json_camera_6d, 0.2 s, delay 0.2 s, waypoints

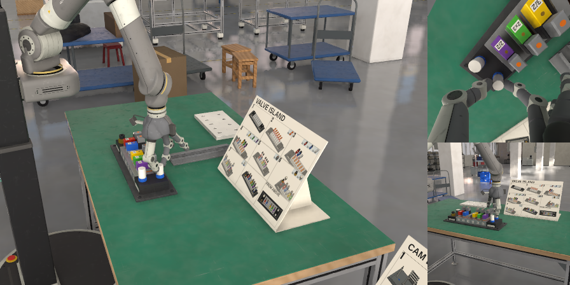R -180 70 1543, 0 90 43, 46 -38 80, 20, tips 0 -24 176, 30 122 159, 0 19 177, -30 124 158. Base. Camera 809, 0 -91 -42
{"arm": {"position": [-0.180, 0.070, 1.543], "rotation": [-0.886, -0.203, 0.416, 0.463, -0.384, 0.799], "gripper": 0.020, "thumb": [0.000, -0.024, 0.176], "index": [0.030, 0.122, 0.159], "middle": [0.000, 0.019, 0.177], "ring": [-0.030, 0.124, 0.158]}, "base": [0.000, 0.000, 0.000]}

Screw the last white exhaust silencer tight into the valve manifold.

{"arm": {"position": [-0.180, 0.069, 1.543], "rotation": [-0.183, -0.427, 0.885, 0.983, -0.078, 0.166], "gripper": 0.004, "thumb": [0.000, -0.011, 0.171], "index": [0.030, 0.109, 0.168], "middle": [0.000, 0.001, 0.170], "ring": [-0.030, 0.110, 0.168]}, "base": [-0.001, 0.000, 0.000]}
